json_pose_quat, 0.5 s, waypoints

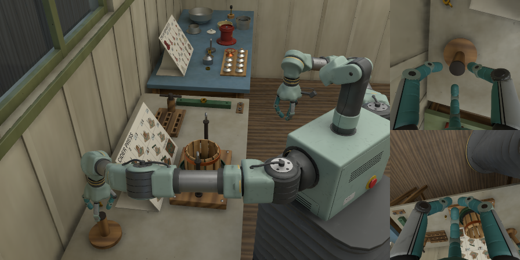R 402 -230 1046, 0 0 -100, -6 100 0, 14, tips 0 -15 147, 13 8 147, -14 8 147. L 569 555 871, 10 9 -99, -3 -99 -10, 56, tips 0 36 147, 31 -18 147, -31 -18 147. Base. Camera -409 815 1926, 65 -47 -60, -60 -80 -2
{"right": {"position": [0.402, -0.230, 1.046], "rotation": [0.002, 0.029, -1.000, 0.000], "gripper": 0.014, "thumb": [0.000, -0.015, 0.147], "index": [0.013, 0.008, 0.147], "middle": [-0.014, 0.008, 0.147]}, "left": {"position": [0.569, 0.555, 0.871], "rotation": [0.047, -0.998, 0.019, -0.048], "gripper": 0.056, "thumb": [0.000, 0.036, 0.147], "index": [0.031, -0.018, 0.147], "middle": [-0.031, -0.018, 0.147]}, "base": [0.000, 0.000, 0.000]}

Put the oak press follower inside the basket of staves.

{"right": {"position": [0.402, -0.229, 1.046], "middle": [-0.013, 0.008, 0.146]}, "left": {"position": [0.568, 0.554, 0.851], "rotation": [0.050, -0.997, 0.016, -0.048], "gripper": 0.045, "thumb": [0.000, 0.030, 0.147], "index": [0.027, -0.015, 0.147], "middle": [-0.027, -0.015, 0.147]}}
